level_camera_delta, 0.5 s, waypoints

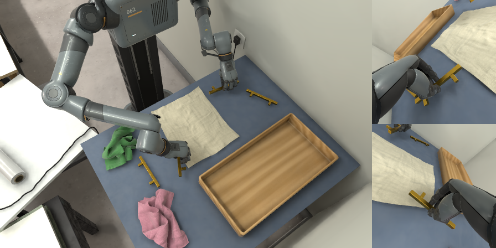R -43 1067 470, 0 100 0, 98 0 18, 6, tips 17 33 123, 24 57 125, 6 56 124, -13 54 121. L 169 1085 833, 0 100 0, -35 0 94, 6, tips 17 -32 123, 24 -55 125, 6 -54 124, -13 -53 121. Base. Camera 1938, -1 87 50, 100 1 0

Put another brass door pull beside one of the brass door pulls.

R548501591501566500494t501522491i499485494m500494497r500496498 L500500500500500500494t502477492i499515494m500506497r500503499 B500500500
